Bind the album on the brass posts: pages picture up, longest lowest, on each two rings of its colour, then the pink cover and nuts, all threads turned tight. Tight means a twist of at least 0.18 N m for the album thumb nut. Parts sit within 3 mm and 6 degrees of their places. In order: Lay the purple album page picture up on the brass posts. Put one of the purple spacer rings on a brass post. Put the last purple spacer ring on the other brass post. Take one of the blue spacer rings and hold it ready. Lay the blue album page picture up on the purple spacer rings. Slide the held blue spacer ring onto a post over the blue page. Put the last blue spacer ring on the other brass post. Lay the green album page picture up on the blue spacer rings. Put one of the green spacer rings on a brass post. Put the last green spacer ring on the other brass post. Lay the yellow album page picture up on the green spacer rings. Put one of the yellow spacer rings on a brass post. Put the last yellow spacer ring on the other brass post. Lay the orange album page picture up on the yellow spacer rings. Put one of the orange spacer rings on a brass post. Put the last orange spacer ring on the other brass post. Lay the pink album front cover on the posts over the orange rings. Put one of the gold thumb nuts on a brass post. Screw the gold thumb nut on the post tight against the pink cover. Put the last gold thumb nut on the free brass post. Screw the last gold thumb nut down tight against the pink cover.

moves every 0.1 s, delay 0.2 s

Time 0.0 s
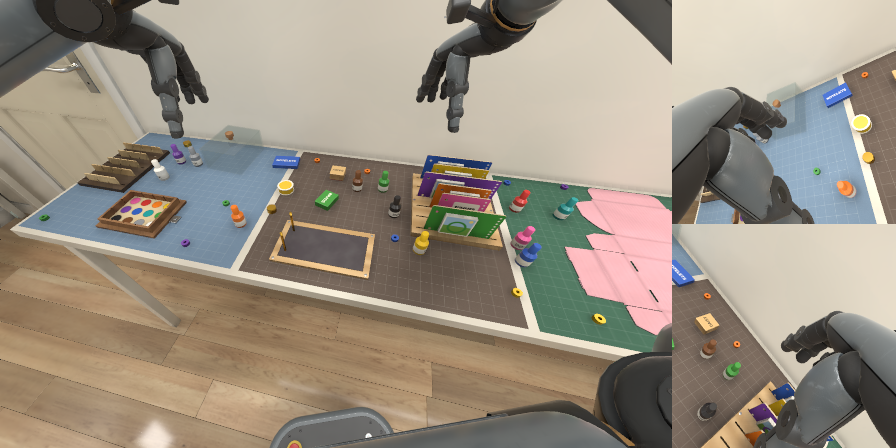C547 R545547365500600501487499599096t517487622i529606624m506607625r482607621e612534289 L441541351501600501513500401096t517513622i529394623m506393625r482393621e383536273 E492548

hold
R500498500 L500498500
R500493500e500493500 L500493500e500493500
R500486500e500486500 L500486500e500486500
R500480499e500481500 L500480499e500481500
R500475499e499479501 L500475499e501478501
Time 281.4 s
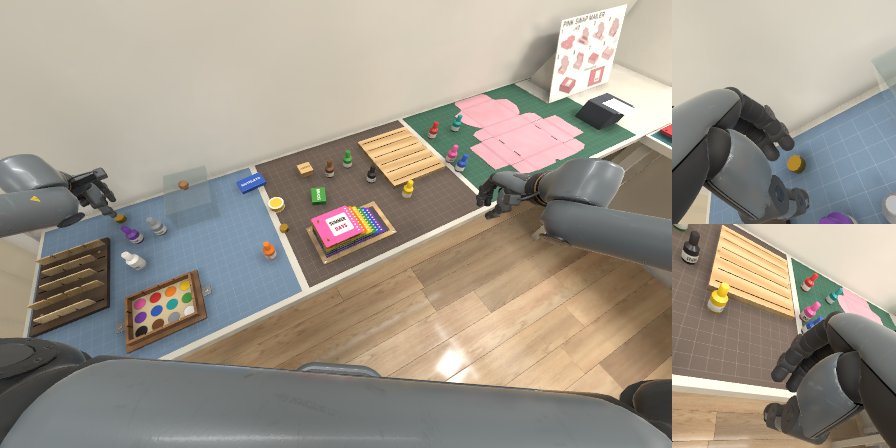C555 R592619346500600500500500600021t517528623i525566625m506566624r487540567e627534246 L347629357500600500565500424039t517481624i526425625m506425624r487460566e374536260 E504556

L481518513500466501500
L484520510500470501500
L490522508500480501500
L494520504500488500500
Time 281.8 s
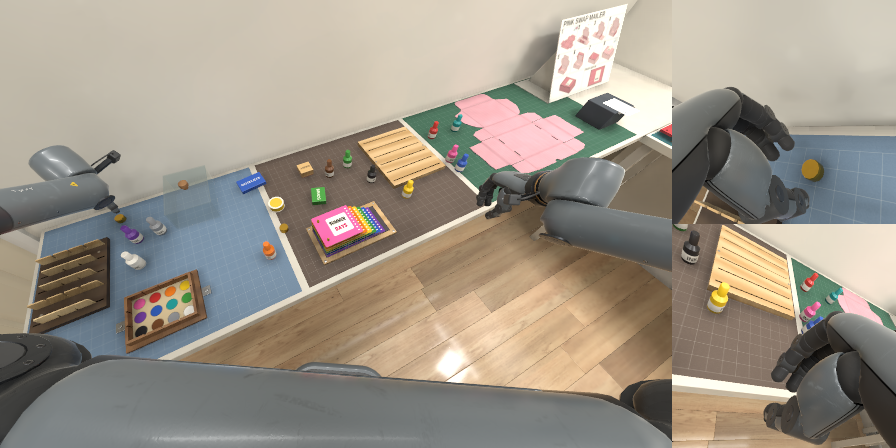C555 R592619346500600500500500600021t517528623i525566625m506566624r487540567e627534246 L338636362500600500594500465039t517481624i526425625m506425624r487460566e377549272 E504556

L498511501
L500503500
hold
hold
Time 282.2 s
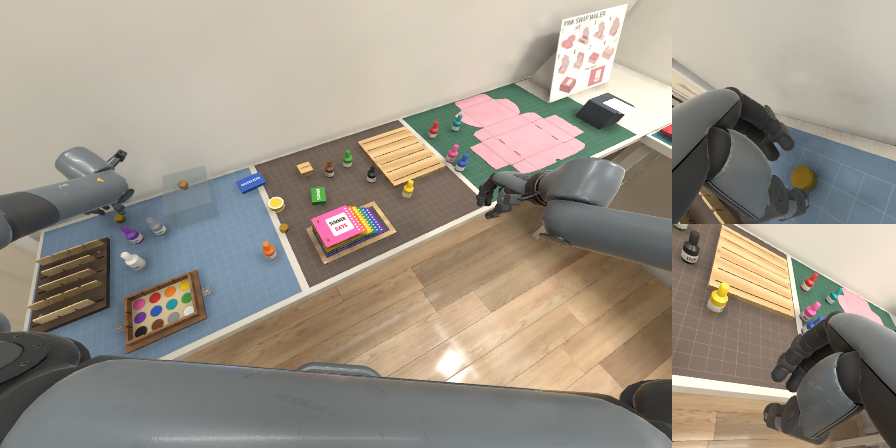C555 R592619346500600499500501600021t517528623i525566625m506566624r487540567e627534246 L335644364500600500599500486039t517481624i526425625m506425624r487460566e381558279 E504556

L499507500
L498513500
L499516500
L500515500
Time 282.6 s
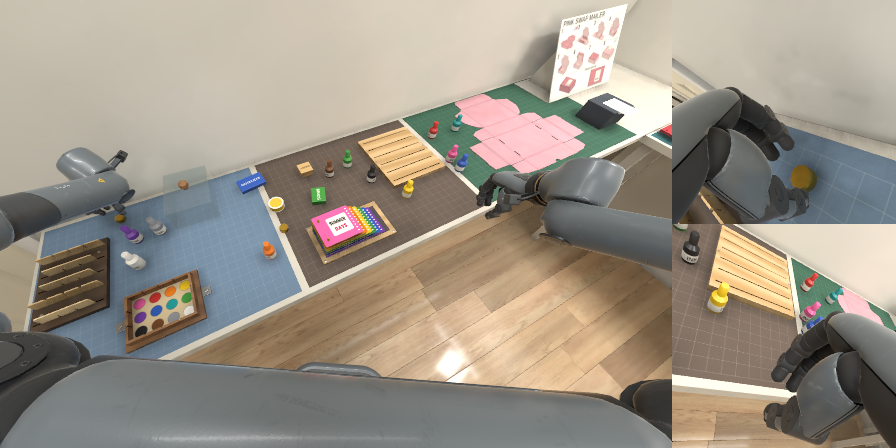C555 R592619346500600500500500600021t517528623i525566625m506566624r487540567e627534246 L335645364500600500599500485039t517481624i526425625m506425624r487460566e381559279 E504556

L500512500
L500509500
hold
hold
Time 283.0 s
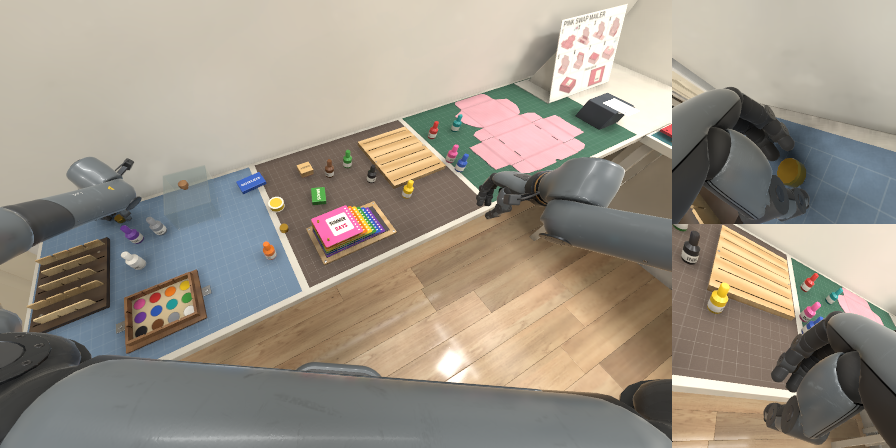C555 R592619346500600500500500600021t517528623i525566625m506566624r487540567e627534246 L335651364500600500599500485039t517481624i526425625m506425624r487460566e383563281 E504556

hold
Lt500495500i500505500m500505500
hold
Lt500495500i500505500m500505500
Lt500495500i500505500m500505500
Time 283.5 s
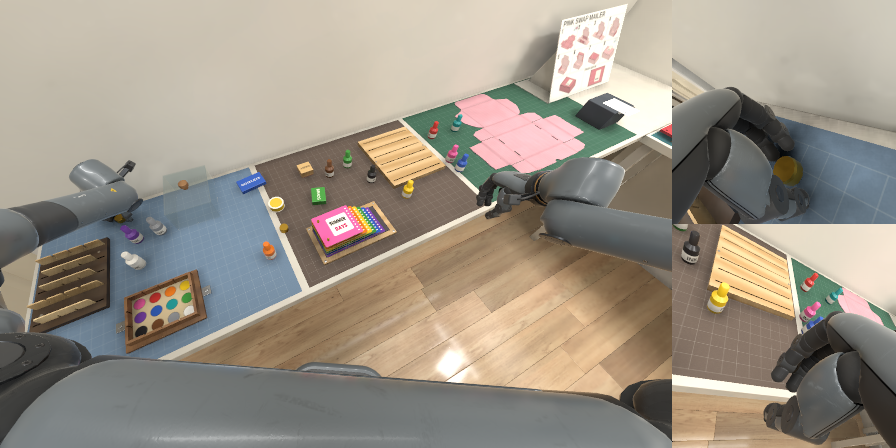C555 R592619346500600500500500600021t517528623i525566625m506566624r487540567e627534246 L335652364500600500599500485037t517480624i526426625m506426624r487460566e384564281 E504556

Lt500495500i500505500m500505500
Lt500495500i500505500m500505500
Lt500495500i499505500m500505500
Lt500500499i499506500m500501500
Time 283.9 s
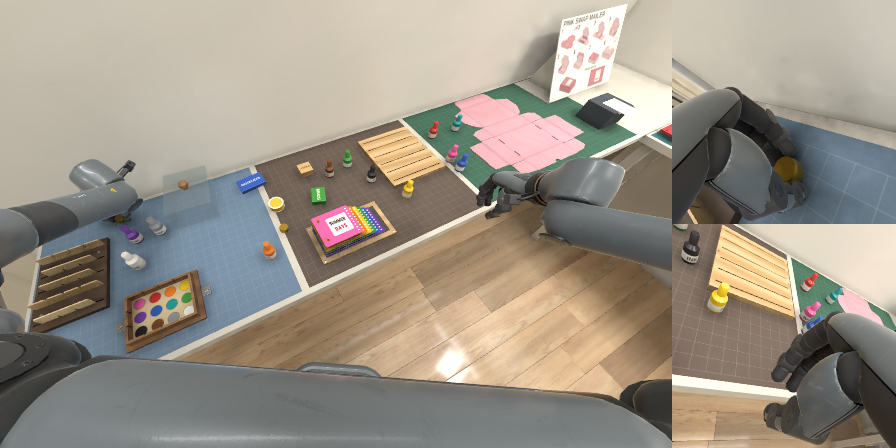C555 R592619346500600500500500600021t517528623i525566625m506566624r487540567e627534246 L335652364500600500599500485024t517474624i525433625m506433625r487460566e384564281 E504556

Lt500495498i500502499m500502499
L500501500t501489497i500503498m500504498r500500497
Lt501486497i500503498
Lt501490498r500500497
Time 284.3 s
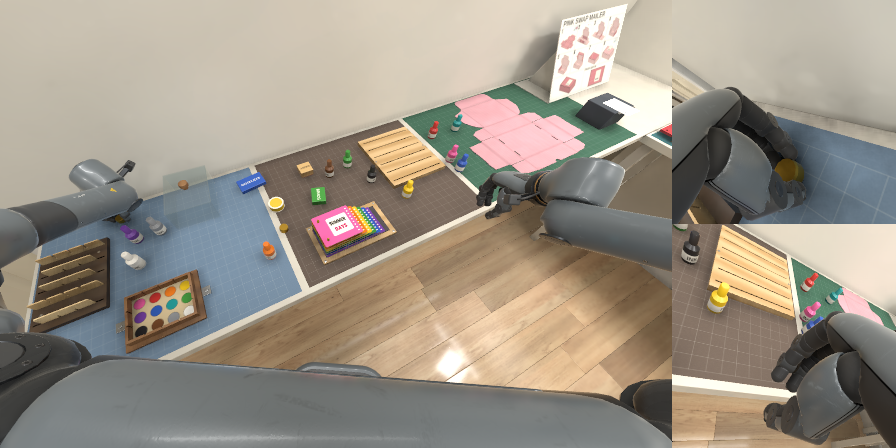C555 R592619346500600500500500600021t517528623i525566625m506566624r487540567e627534246 L335652364500600500599500485021t517474624i525437625m506435625r487460566e384564281 E504556

Lt500492498r500500497
Lm500505498r500500497
Lr500500497
hold
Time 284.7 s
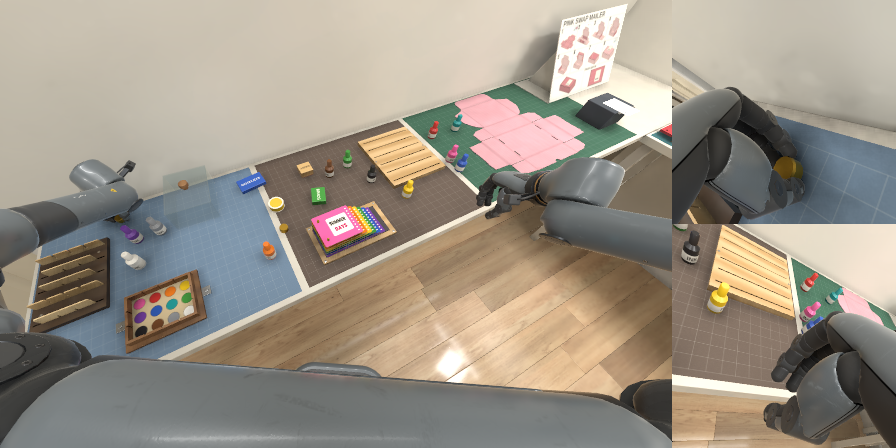C555 R592619346500600500500500600021t517528623i525566625m506566624r487540567e627534246 L335653364500600500599500485019t517471623i525436624m506435625r487460563e384564281 E504556

Lr500499497
L500497500
L500491500
L501478499i500504499r500499498
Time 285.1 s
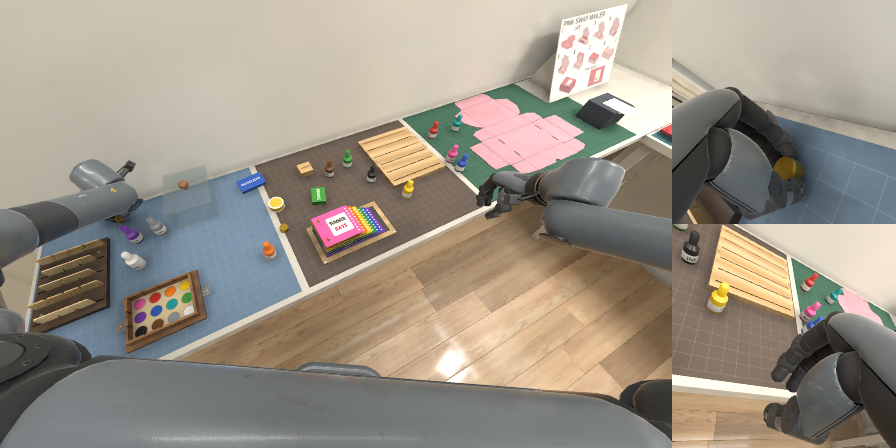C555 R592619346500600500500500600021t517528623i525566625m506566624r487540567e627534246 L335653364500600500599500485019t517471623i525436624m506435624r487459559e384564281 E504556

L503465499500501500500t501491498
L517462499500505500500i500505499m500505498r500499499
L539468498500511500500t501490498m500506498e487468482
L555476496499516500500t501489498e490468481
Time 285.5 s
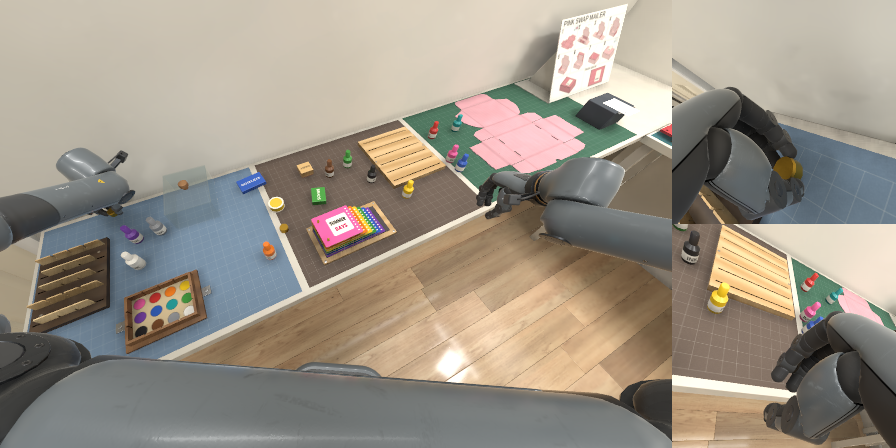C555 R592619346500600499500501600021t517528623i525566625m506566624r487540567e627534246 L336642364500600500599500484019t517471623i525436624m506435624r486458556e381559278 E504556

L561480496499518499500t501488497i500505499
L562483497500518499500
L563485497500518499500
L563485496499518499500i500506498m500507497
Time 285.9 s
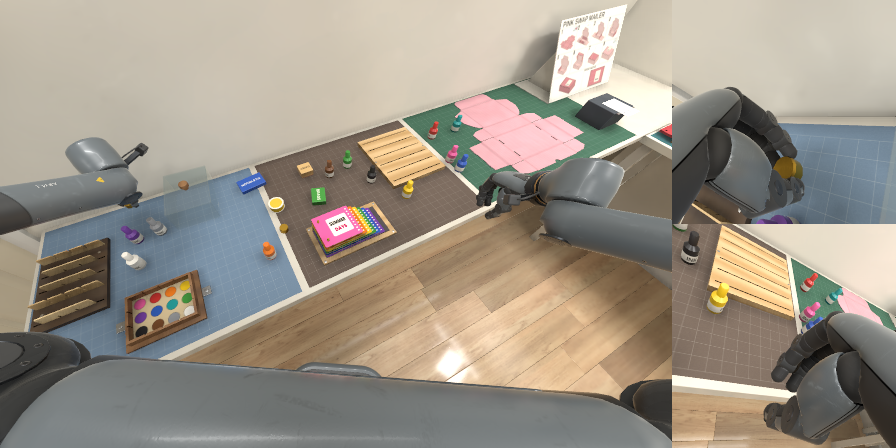C555 R592620346500600499500501600021t517528623i525566625m506566624r487540567e627534246 L359632363499600500592501462018t517471623i525436624m506435624r486457556e376546271 E504556

L563487496499518499500
L564488496500518499500
L564490495500518499500
L564491495500518499500
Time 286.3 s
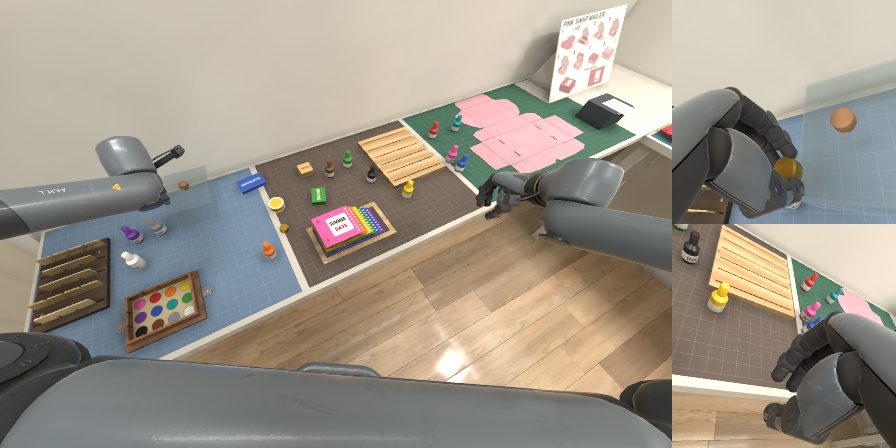C555 R592620346500600499500501600021t517528623i525566625m506566624r487540567e627534246 L386625362500600500579500439018t517471623i525437624m506435624r486457556e375542267 E504556

L563492495500518500500e503504510
L563494495500517500500
L564496494499517499500
L564497493499518499500
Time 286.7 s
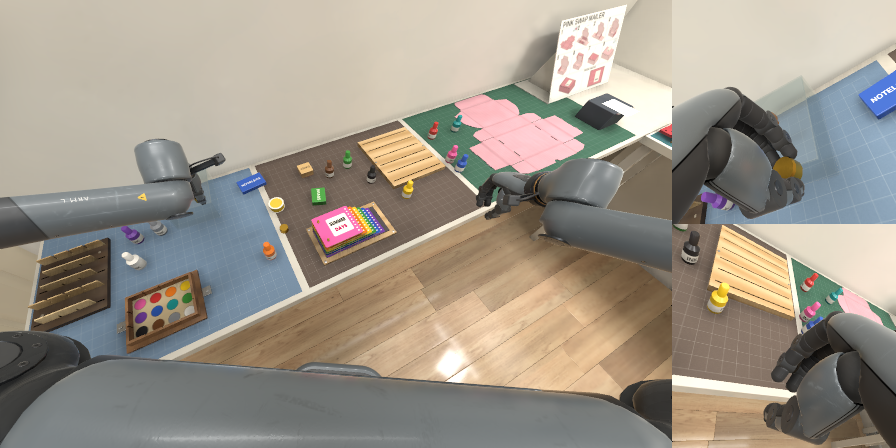C555 R592620346500600500500500600021t517528623i525566625m506566624r487540567e627535246 L413622360499600501560501420018t517471623i525437624m506435624r486457556e376543270 E504556

L563497493500518500500
L563499493500517500500e512518524
L563501492500517499500e516517527
L563501493500518499500
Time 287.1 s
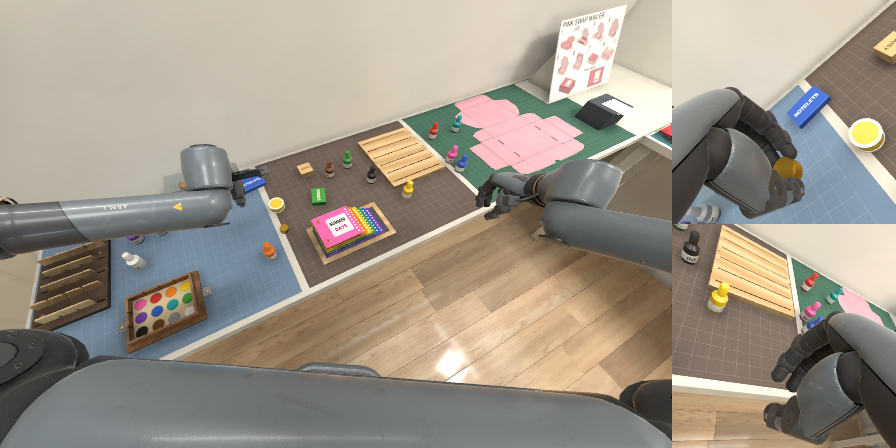C555 R592620346500600499500501600021t517528623i525566625m506566624r487540567e627535246 L441621357499600500537500407018t517471623i525437624m506435624r486457556e379550277 E504556

L563503492500518499500
L563504492500517500500
L561504492500516500500e530518529
L550508493500514499500
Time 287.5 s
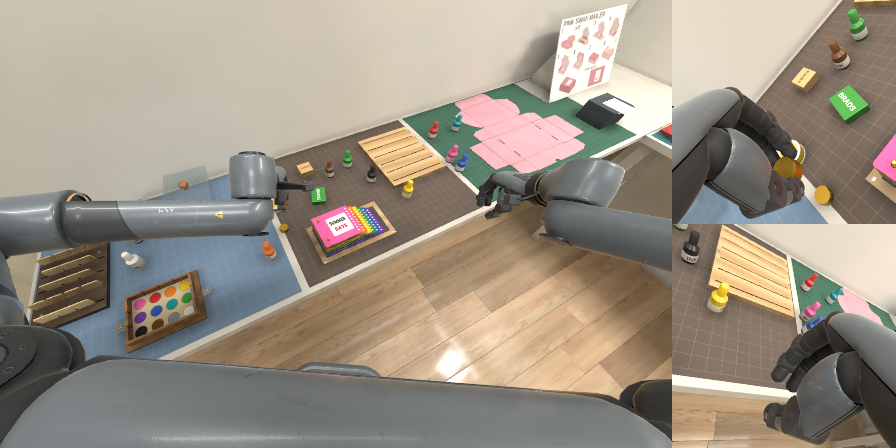C555 R592619346500600500500500600021t517528623i525566625m506566624r487540567e627534246 L469621353500600500512500401018t517471623i525437624m506435624r486457556e387558289 E504556

L531516496500509499500
L515516498500504499500
L504509499
hold
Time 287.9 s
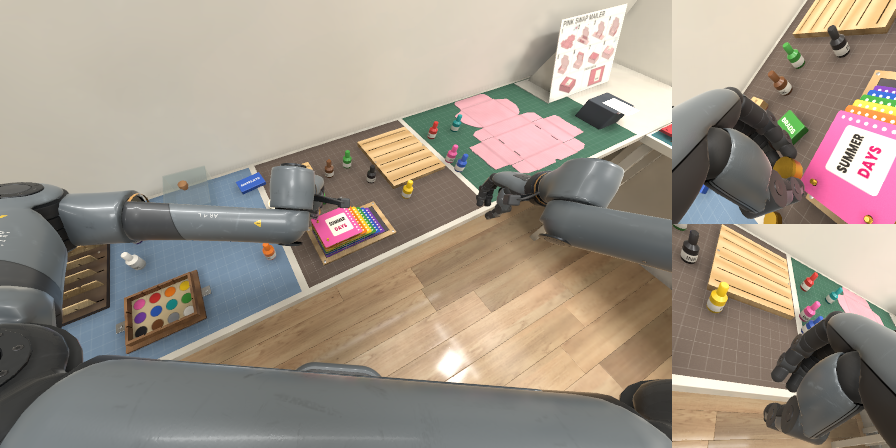C555 R592620346500600500500500600021t517528623i525566625m506566624r487540567e626534246 L487626351499600500495500400018t517471623i525437624m506435624r486457556e398566299 E504556

hold
hold
Le500507497
L500499500e501523490
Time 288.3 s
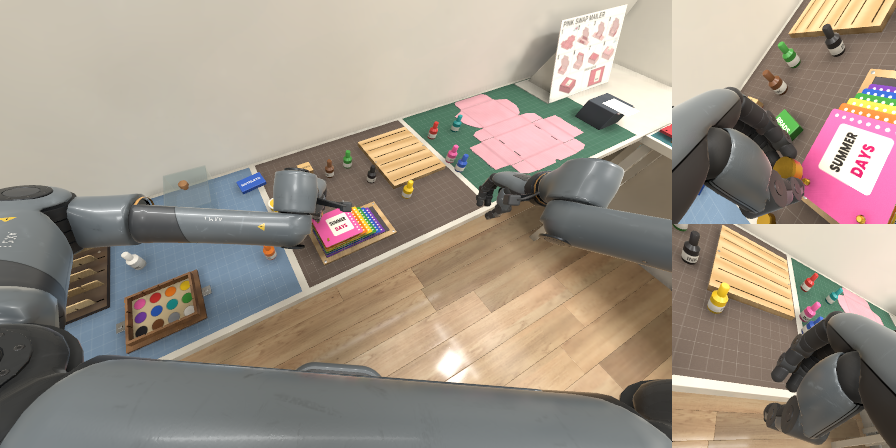C555 R592620346500600500500500600021t517528623i525566625m506566624r487540567e627534246 L488627351500600500494500400018t517471623i525437624m506435624r486457556e399568299 E504556

Le504535484
Le507540480
L500500500e510541479
L501499500e513540478
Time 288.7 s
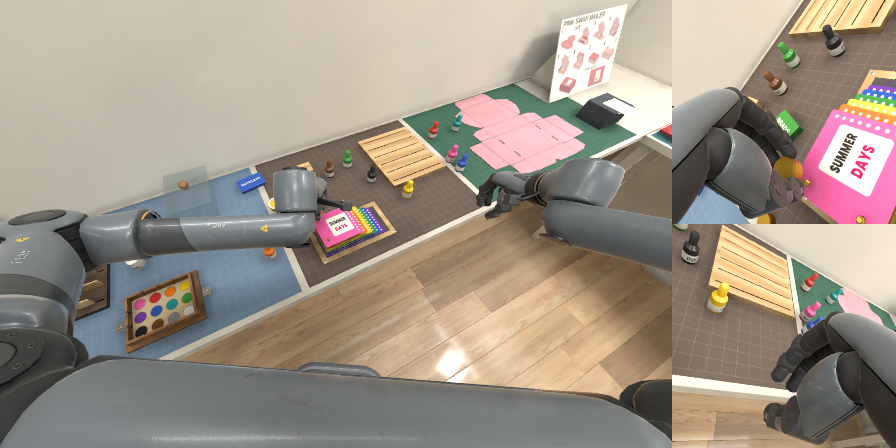C555 R592619346500600500500500600021t517528623i525566625m506566624r487540567e627534246 L488627351500600500494500400018t517471623i525437624m506435624r486457556e400576295 E504556

L501499500501500500500e517539477
Le520537476
L500500500e524536475
Le526532476
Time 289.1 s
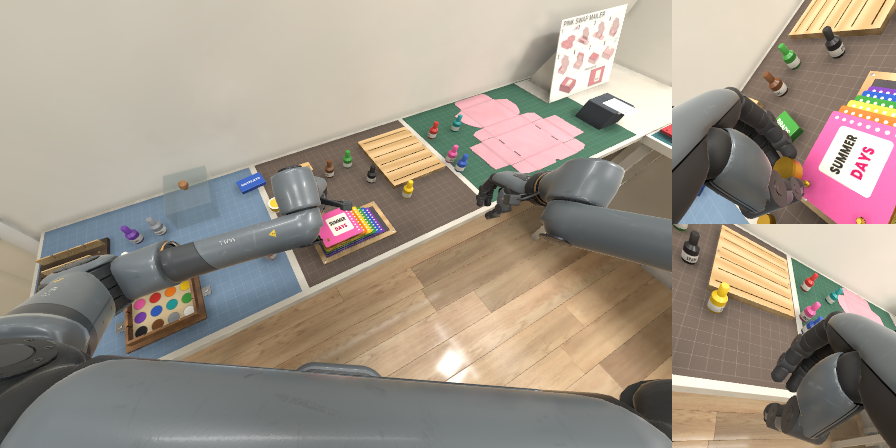C555 R592619346500600499500501600021t517528623i525566625m506566624r487540567e627534246 L488627351500600500494500400018t517471623i525437624m506435624r486457556e405593286 E504556

Le518519484
hold
hold
hold
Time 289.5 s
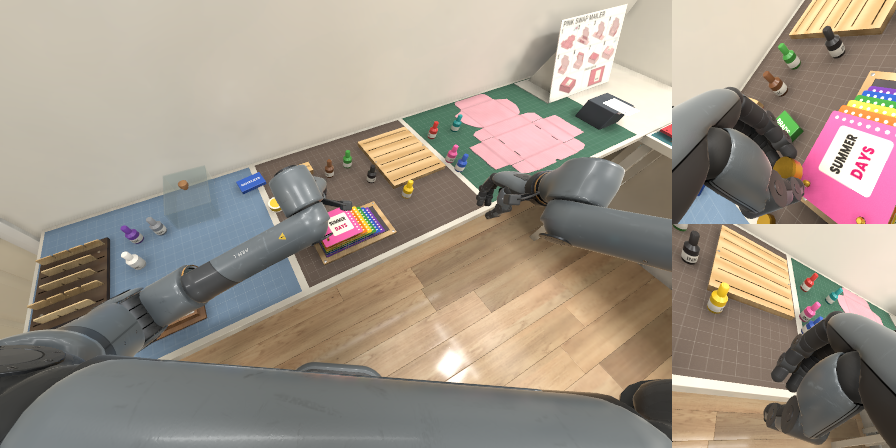C555 R592619346500600500500500600021t517528623i525566625m506566624r487540567e626534246 L487627351500600500494500400018t517471623i525437624m506435624r486457556e414606276 E504556

hold
L500505500502500502500
L500511499503500503500
L499514499503500504500
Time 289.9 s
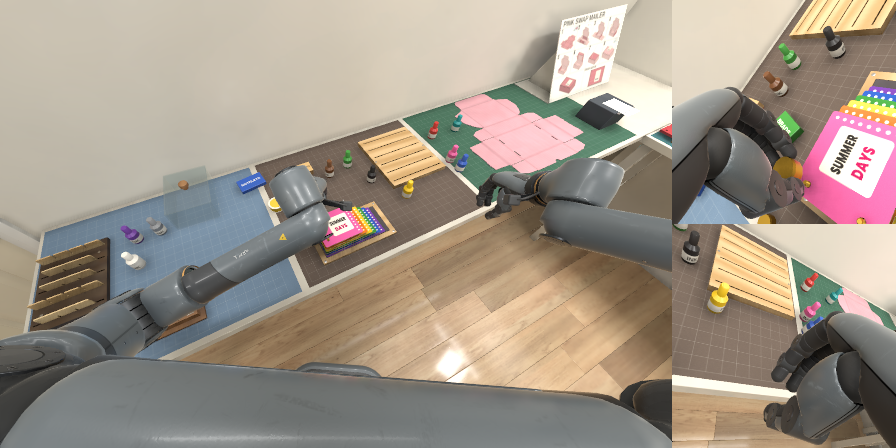C555 R592620346500600500500500600021t517528623i525566625m506566624r487540567e627534246 L488628351500600500494500400018t517471623i525437624m506435624r486457556e415606276 E504556

L499513499503500504500
L500511499
L500509500501500501500
L500507500
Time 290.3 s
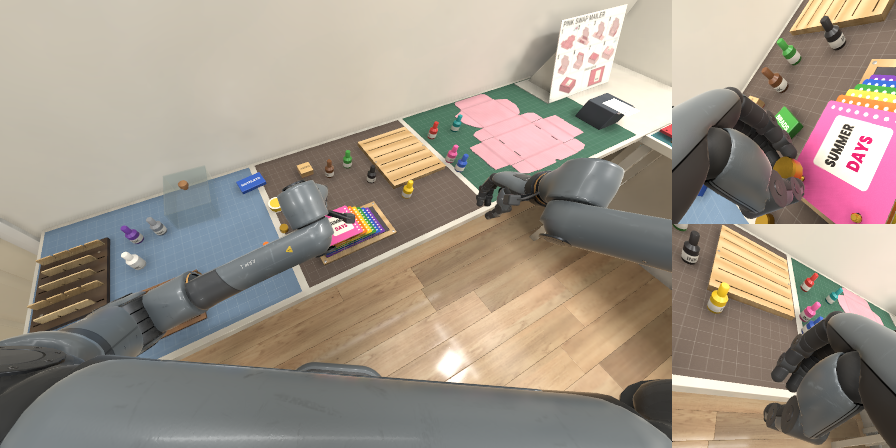C555 R592620346500600500500500600021t517528623i525566625m506566624r487540567e627534246 L487633351494600505494504400018t517471623i525437624m506435624r486457556e415606275 E504556

L500506500500502500500
L500504500500513500500
L499502499500525500500
L498500499500537499500
